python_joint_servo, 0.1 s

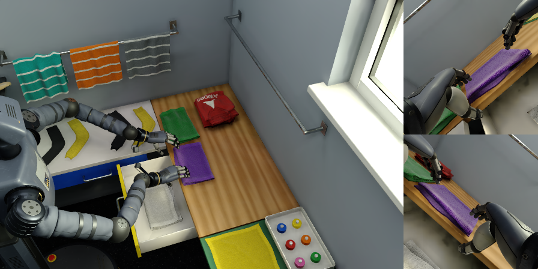R joints 54 7 -87 68 -13 -48 88, 654 78 844, 46 12 -88, 85 21 47, 80, tips 15 -1 124, 21 94 126, 4 94 125, -12 95 122, -28 96 107. L joints 45 49 -72 80 -11 -17 82, 663 264 844, 46 -11 -88, -86 22 -47, 80, tips 15 1 125, 21 -94 126, 4 -94 126, -12 -95 122, -28 -93 107. Torso joints 750. Base. Camera 401 -1091 2397, 21 66 -73, 95 -31 -1
right.servo_j([0.936, 0.115, -1.524, 1.179, -0.228, -0.841, 1.534])
right.gripper.move(0.080)
right.move_thumb(0.015, -0.001, 0.124)
right.move_index(0.021, 0.094, 0.126)
right.move_middle(0.004, 0.094, 0.125)
right.move_ring(-0.012, 0.095, 0.122)
right.move_little(-0.028, 0.096, 0.107)
left.servo_j([0.778, 0.849, -1.256, 1.403, -0.194, -0.293, 1.426])
left.gripper.move(0.080)
left.move_thumb(0.015, 0.001, 0.125)
left.move_index(0.021, -0.094, 0.126)
left.move_middle(0.004, -0.094, 0.126)
left.move_ring(-0.012, -0.095, 0.122)
left.move_little(-0.028, -0.093, 0.107)
torso.move(0.750)
base.move(0.000, 0.000, 0.000)

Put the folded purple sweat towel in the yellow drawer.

right.servo_j([0.920, 0.091, -1.521, 1.111, -0.274, -0.798, 1.566])
right.move_index(0.021, 0.095, 0.126)
right.move_middle(0.004, 0.095, 0.125)
right.move_little(-0.028, 0.095, 0.107)
left.servo_j([0.749, 0.792, -1.208, 1.317, -0.243, -0.256, 1.433])
left.move_thumb(0.015, 0.000, 0.125)
left.move_middle(0.004, -0.095, 0.125)
left.move_little(-0.028, -0.094, 0.107)
